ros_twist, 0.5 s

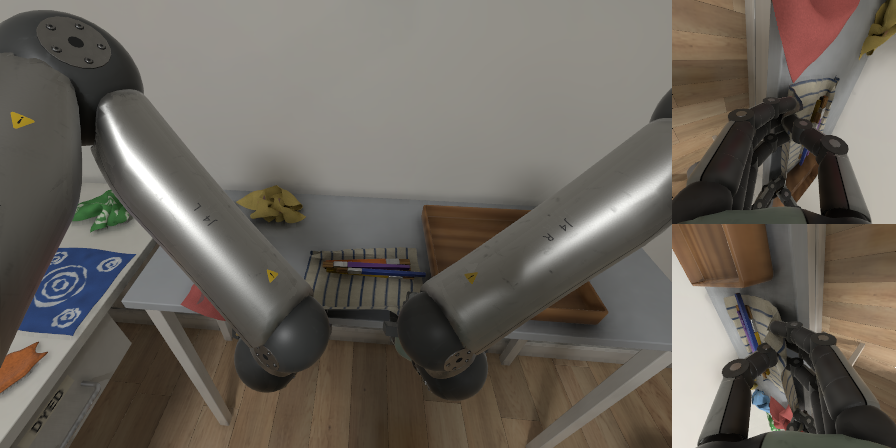R 493 -91 29, 72 6 -70, -70 7 -71, 0, tips 0 -7 146, 23 -6 144, 0 8 149, -23 -4 144. L 481 85 29, 71 -6 -70, 71 5 71, 0, tips 0 8 145, 23 4 144, 0 -7 149, -23 3 145. Base. Camera 139 7 549, 75 7 -65, 9 -100 0

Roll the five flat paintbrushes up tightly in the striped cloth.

right_twist: {linear: {x: -0.019, y: 0.002, z: -0.017}, angular: {x: 0.00, y: 0.00, z: 0.00}}
right_gripper: {position: 0.000}
right_thumb: {thumb_x: 0.000, thumb_y: 0.000, thumb_z: 0.000}
right_index: {index_x: 0.000, index_y: 0.000, index_z: 0.000}
right_middle: {middle_x: 0.000, middle_y: 0.000, middle_z: 0.000}
right_ring: {ring_x: 0.000, ring_y: 0.000, ring_z: 0.000}
left_twist: {linear: {x: -0.021, y: 0.002, z: -0.020}, angular: {x: 0.00, y: -0.02, z: 0.00}}
left_gripper: {position: 0.000}
left_thumb: {thumb_x: 0.000, thumb_y: 0.000, thumb_z: 0.000}
left_index: {index_x: 0.000, index_y: 0.000, index_z: 0.000}
left_middle: {middle_x: 0.000, middle_y: 0.000, middle_z: 0.000}
left_ring: {ring_x: 0.000, ring_y: 0.000, ring_z: 0.000}
cmd_vel: {linear: {x: 0.000, y: 0.000}, angular: {z: 0.000}}
